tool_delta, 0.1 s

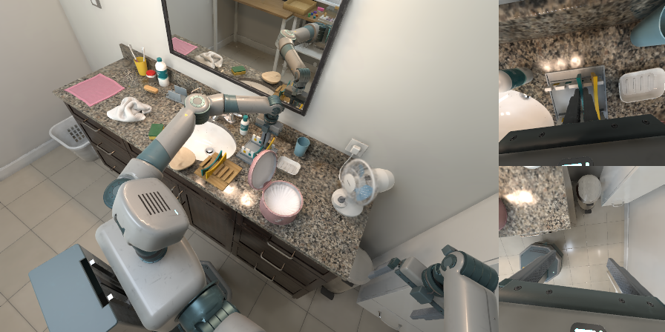R 503 731 113, 0 100 0, 67 0 -74, 128. L 175 919 849, -2 100 1, 85 2 -53, 7. Base. Camera 984, 8 80 60, 99 -10 0

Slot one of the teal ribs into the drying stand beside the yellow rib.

R500500500 L500500501500500500513 B500500500
